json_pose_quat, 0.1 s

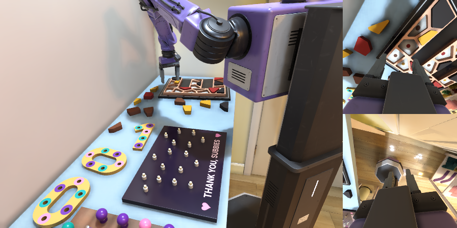R 353 -349 143, 0 0 -100, -21 -98 0, 33. L 564 198 80, 0 0 -100, -4 -100 0, 72. Base. Camera -458 569 473, 82 -29 -49, -37 -93 -6
{"right": {"position": [0.353, -0.349, 0.143], "rotation": [0.001, 0.994, -0.106, 0.002], "gripper": 0.033}, "left": {"position": [0.564, 0.198, 0.080], "rotation": [0.001, 1.000, -0.021, 0.002], "gripper": 0.072}, "base": [0.000, 0.000, 0.000]}

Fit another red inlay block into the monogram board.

{"left": {"position": [0.564, 0.288, 0.074], "rotation": [0.001, 0.998, 0.062, 0.002]}}
